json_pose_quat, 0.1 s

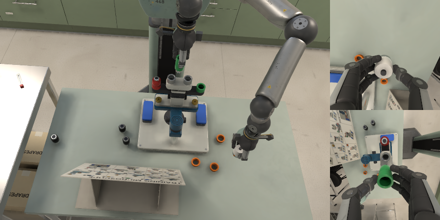R 394 37 430, 2 -1 -100, -100 0 -2, 30, tips 0 -24 144, 23 20 146, 0 24 147, -23 21 146. L 606 311 141, -1 0 -100, 100 1 -1, 35, tips 0 25 145, 23 -17 145, 0 -28 147, -23 -17 145. Base. Camera 1100 -31 1182, -54 2 -84, -4 100 5
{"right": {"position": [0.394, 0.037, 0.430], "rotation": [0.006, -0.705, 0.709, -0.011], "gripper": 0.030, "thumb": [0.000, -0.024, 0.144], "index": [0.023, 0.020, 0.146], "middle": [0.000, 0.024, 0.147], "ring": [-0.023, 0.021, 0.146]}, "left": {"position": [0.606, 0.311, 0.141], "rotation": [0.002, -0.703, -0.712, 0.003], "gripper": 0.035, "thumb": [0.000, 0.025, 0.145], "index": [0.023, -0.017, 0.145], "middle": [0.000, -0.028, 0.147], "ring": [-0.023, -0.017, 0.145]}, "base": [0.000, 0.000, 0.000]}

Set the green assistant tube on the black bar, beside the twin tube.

{"right": {"position": [0.395, 0.089, 0.422], "rotation": [0.009, -0.705, 0.709, -0.013], "gripper": 0.015, "thumb": [0.000, -0.021, 0.144], "middle": [0.000, 0.018, 0.146]}, "left": {"position": [0.606, 0.311, 0.142], "gripper": 0.021, "thumb": [0.000, 0.011, 0.141], "index": [0.023, -0.014, 0.144], "middle": [0.000, -0.010, 0.141], "ring": [-0.023, -0.016, 0.144]}}
